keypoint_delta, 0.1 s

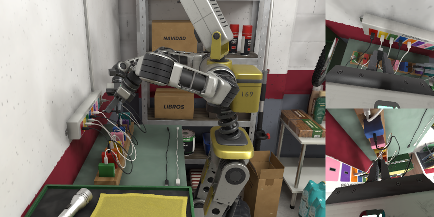R -211 487 1280, -1 77 -64, 100 0 -2, 9. L -213 416 1097, -65 76 2, 2 0 100, 15. Base. Camera 703, 0 35 93, 100 0 0

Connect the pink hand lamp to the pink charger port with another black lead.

R500532474508499499491499499 L492501502501501483501501513 B500500500
